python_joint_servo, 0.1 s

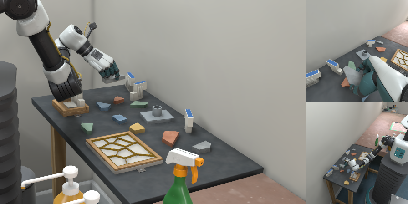R joints 10 23 94 -24 -110 133, 384 -511 122, 34 -36 -87, -73 -69 0, 26, tips 15 19 124, 15 76 126, 6 45 64, -10 42 58, -22 41 52. Torso joints 457. Camera -1532 -228 764, 91 -22 -36, -22 -98 4
arm.servo_j([0.175, 0.408, 1.647, -0.421, -1.928, 2.328])
arm.gripper.move(0.026)
arm.move_thumb(0.015, 0.019, 0.124)
arm.move_index(0.015, 0.076, 0.126)
arm.move_middle(0.006, 0.045, 0.064)
arm.move_ring(-0.010, 0.042, 0.058)
arm.move_little(-0.022, 0.041, 0.052)
torso.move(0.457)

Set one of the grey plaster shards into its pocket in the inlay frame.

arm.servo_j([0.175, 0.408, 1.649, -0.421, -1.928, 2.328])
arm.gripper.move(0.011)
arm.move_thumb(0.015, 0.026, 0.123)
arm.move_index(0.016, 0.069, 0.125)
arm.move_little(-0.021, 0.041, 0.052)
